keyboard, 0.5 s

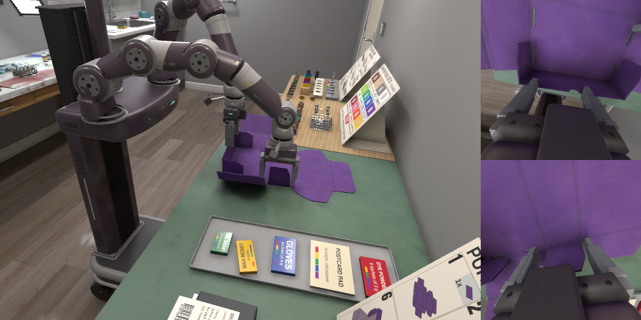R 146 547 815, 1 100 1, 98 -1 -18, 90. L -7 486 981, -1 100 0, -18 0 -98, 88. Base. Camera 574, 2 51 86, 100 -5 0

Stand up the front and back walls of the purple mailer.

R> a10 r3 w4
